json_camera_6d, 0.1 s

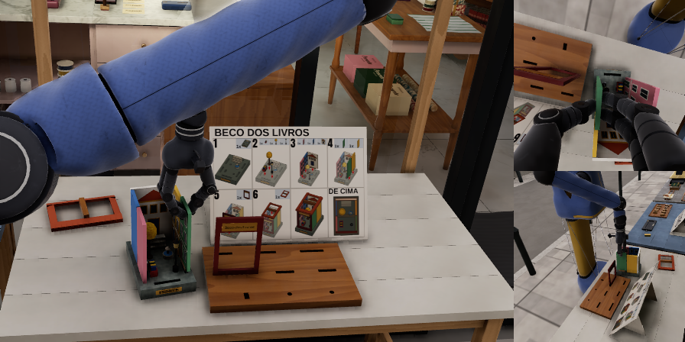R -160 80 1454, -10 87 48, -94 8 -34, 2, tips 0 -14 175, 15 10 178, -15 10 177. Base. Camera 993, 8 -87 -49
{"arm": {"position": [-0.160, 0.080, 1.454], "rotation": [0.334, 0.484, -0.809, -0.937, 0.077, -0.341], "gripper": 0.002, "thumb": [0.000, -0.014, 0.175], "index": [0.015, 0.010, 0.178], "middle": [-0.015, 0.010, 0.177]}, "base": [0.000, 0.000, 0.000]}

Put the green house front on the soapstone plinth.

{"arm": {"position": [-0.160, 0.081, 1.455], "rotation": [0.334, 0.484, -0.809, -0.937, 0.076, -0.341], "gripper": 0.000, "thumb": [0.000, 0.012, 0.162], "index": [0.015, -0.011, 0.167], "middle": [-0.015, -0.010, 0.168]}, "base": [0.000, 0.000, 0.000]}
